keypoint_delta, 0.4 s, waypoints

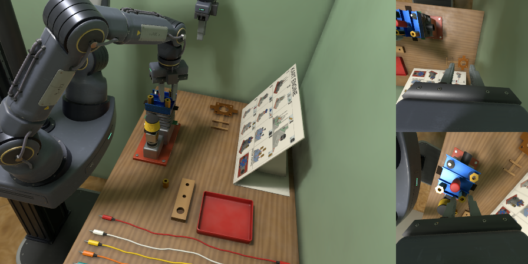R -39 587 796, 0 100 0, 94 0 35, 28. L 60 465 1022, 0 100 0, 19 0 98, 36. Base. Camera 1623, 7 68 73, 99 -10 0

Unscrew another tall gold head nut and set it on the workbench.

R500519499500500503501499501 L500500500500500500500500500 B500500500
